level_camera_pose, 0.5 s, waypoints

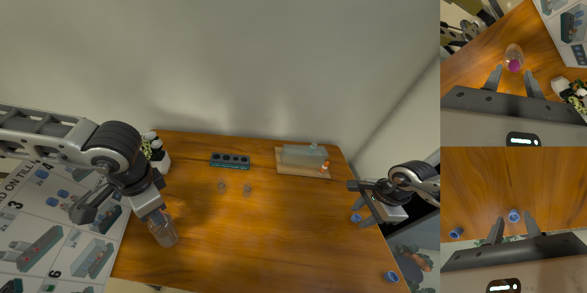R 432 536 235, 0 100 0, 5 0 100, 42. L -154 391 183, 0 100 1, -63 -1 77, 47. Base. Camera 568, 0 70 71, 100 0 0
R608634309500600500505500600042 L462598296500600501437499577047 B500500500

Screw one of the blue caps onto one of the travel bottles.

R608636309500600500505500600042 L462595296500600500437500577047
